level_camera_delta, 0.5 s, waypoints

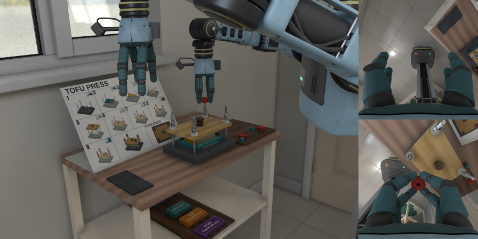R 74 275 1075, 1 100 0, -4 0 100, 5, tips 19 -10 131, 19 11 131, -19 11 131, -19 -11 131. L -90 142 705, 0 100 0, 10 0 99, 112, tips 19 66 131, 19 -66 131, -19 -66 131, -19 66 131. Base. Camera 489, -1 31 95, 100 3 0

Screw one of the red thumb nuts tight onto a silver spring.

R487518474499499501495t500502499i500495498m500496498r500505499 L501500500 B500500500
